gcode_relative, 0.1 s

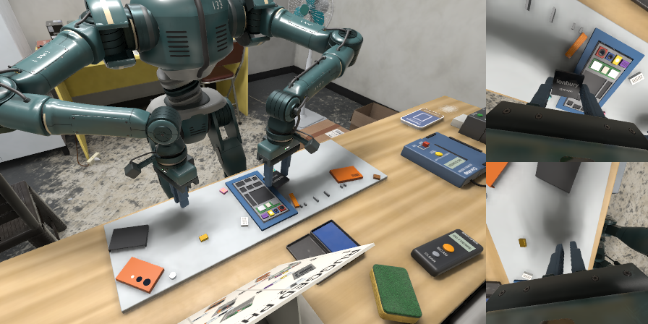R 391 -195 58, 1 1 -100, -96 -27 -1, 14. L 437 59 57, 0 0 -100, 18 -98 0, 52. Base. Camera 869 -296 533, -68 40 -61, 51 86 -1

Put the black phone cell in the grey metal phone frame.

T1 G91 G1 X-2.8 Y-4.7 Z-0.3 A-0.4 B-0.2 C0.4 S13.7
T2 G91 G1 X2.1 Y-14.0 Z-3.1 A0.1 B0.4 C-3.0 S45.4
